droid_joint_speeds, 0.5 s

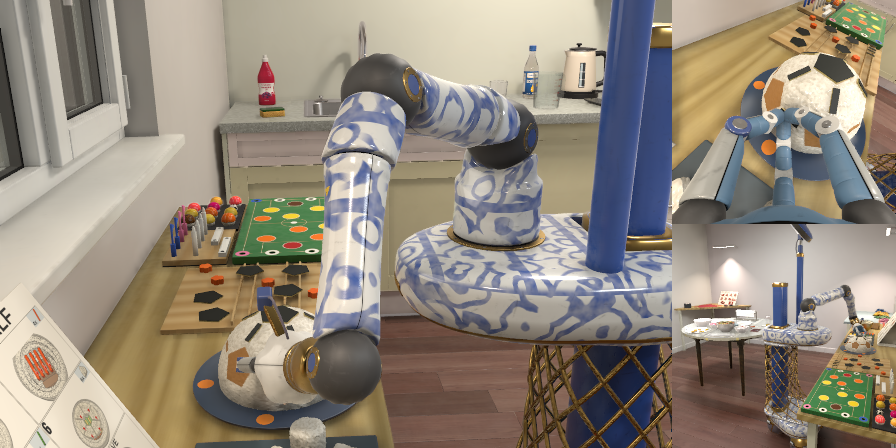R joints -46 67 19 81 -63 94 -93, 431 254 81, 39 -80 -45, -92 -30 -27, 1, tips 0 -8 147, 8 4 147, -8 4 147. Torso joints 577. Base. Camera 352 1041 536, -2 -95 -31, -100 3 -2

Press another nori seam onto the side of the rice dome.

[0.01, 0.00, -0.01, 0.04, -0.01, -0.03, 0.02, 1.00, 0.000, 0.000, 0.000, 0.000, 0.000, 0.000, 0.000, 0.000, 0.000, 0.000, 0.000, 0.000, 0.000]
